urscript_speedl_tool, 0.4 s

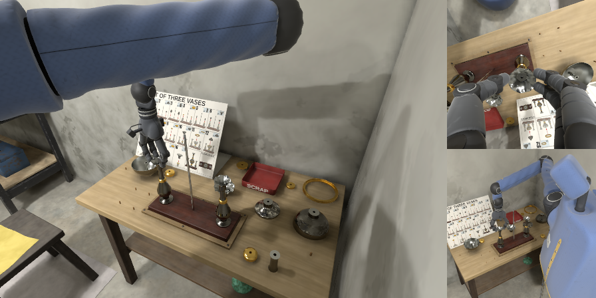R -258 536 769, 0 100 0, -69 0 72, 46, tips 0 -35 176, 15 32 178, -15 36 178. Base. Camera 1493, -1 54 84, 100 2 0

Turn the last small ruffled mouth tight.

speedl(in_tool([-0.002, 0.001, -0.001, -0.02, 0.00, 0.00]), a=5)
rq_move(109)
set_thumb([0.000, -0.141, 0.036])
set_index([0.000, 0.133, 0.025])
set_middle([0.000, 0.127, 0.029])
set_base([0.000, 0.000, 0.000])
